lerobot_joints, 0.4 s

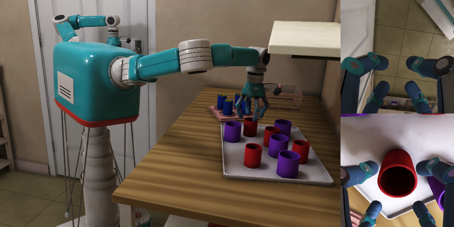R joints 79 109 -79 99 -73 83 38, 373 -568 83, 0 0 -100, -86 52 0, 60, tips 0 -37 123, 36 0 123, 0 37 123, -36 0 123. L joints 142 108 -118 131 -65 93 -45, 302 385 161, -1 0 -100, 0 -100 0, 31, tips 0 23 123, 22 0 123, 0 -22 123, -22 0 123. Torso joints 331. Base. Camera -526 -1283 474, 56 76 -33, 81 -59 1
{"right_j1.pos": 78.7, "right_j2.pos": 108.8, "right_j3.pos": -79.2, "right_j4.pos": 99.1, "right_j5.pos": -73.1, "right_j6.pos": 83.0, "right_j7.pos": 38.1, "right_grip.pos": 48, "right_thumb_x.pos": 0.0, "right_thumb_y.pos": -36.7, "right_thumb_z.pos": 122.9, "right_index_x.pos": 36.3, "right_index_y.pos": 0.0, "right_index_z.pos": 122.7, "right_middle_x.pos": 0.0, "right_middle_y.pos": 36.6, "right_middle_z.pos": 122.8, "right_ring_x.pos": -36.3, "right_ring_y.pos": 0.0, "right_ring_z.pos": 123.1, "left_j1.pos": 141.5, "left_j2.pos": 108.4, "left_j3.pos": -118.0, "left_j4.pos": 131.2, "left_j5.pos": -65.1, "left_j6.pos": 93.4, "left_j7.pos": -44.9, "left_grip.pos": 25, "left_thumb_x.pos": 0.0, "left_thumb_y.pos": 22.6, "left_thumb_z.pos": 122.9, "left_index_x.pos": 22.2, "left_index_y.pos": 0.0, "left_index_z.pos": 122.9, "left_middle_x.pos": 0.0, "left_middle_y.pos": -22.2, "left_middle_z.pos": 122.9, "left_ring_x.pos": -22.2, "left_ring_y.pos": 0.0, "left_ring_z.pos": 122.9, "t1.pos": 331.4, "forward.pos": 0.0, "left.pos": 0.0, "turn_left.pos": 0.0}

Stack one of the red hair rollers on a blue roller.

{"right_j1.pos": 77.3, "right_j2.pos": 108.5, "right_j3.pos": -80.0, "right_j4.pos": 99.5, "right_j5.pos": -73.5, "right_j6.pos": 80.8, "right_j7.pos": 38.2, "right_grip.pos": 42, "right_thumb_x.pos": 0.0, "right_thumb_y.pos": -32.7, "right_thumb_z.pos": 122.9, "right_index_x.pos": 32.3, "right_index_y.pos": 0.0, "right_index_z.pos": 122.7, "right_middle_x.pos": 0.0, "right_middle_y.pos": 32.6, "right_middle_z.pos": 122.8, "right_ring_x.pos": -31.8, "right_ring_y.pos": 0.0, "right_ring_z.pos": 123.1, "left_j1.pos": 141.5, "left_j2.pos": 108.4, "left_j3.pos": -118.0, "left_j4.pos": 131.2, "left_j5.pos": -65.1, "left_j6.pos": 93.4, "left_j7.pos": -44.9, "left_grip.pos": 25, "left_thumb_x.pos": 0.0, "left_thumb_y.pos": 22.7, "left_thumb_z.pos": 122.9, "left_index_x.pos": 23.1, "left_index_y.pos": 0.0, "left_index_z.pos": 122.6, "left_middle_x.pos": 0.0, "left_middle_y.pos": -23.1, "left_middle_z.pos": 122.6, "left_ring_x.pos": -23.0, "left_ring_y.pos": 0.0, "left_ring_z.pos": 122.6, "t1.pos": 331.4, "forward.pos": 0.0, "left.pos": 0.0, "turn_left.pos": 0.0}
